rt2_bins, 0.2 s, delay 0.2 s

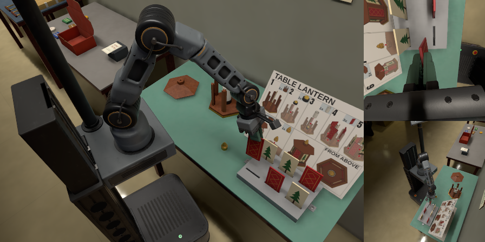R 429 -262 1002, 11 -32 -94, -94 -34 1, 3. Base. Camera -14 -669 1754, 26 62 -74, 86 -49 -11

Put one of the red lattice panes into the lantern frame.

0 144 155 148 129 127 144 255 128 128 128
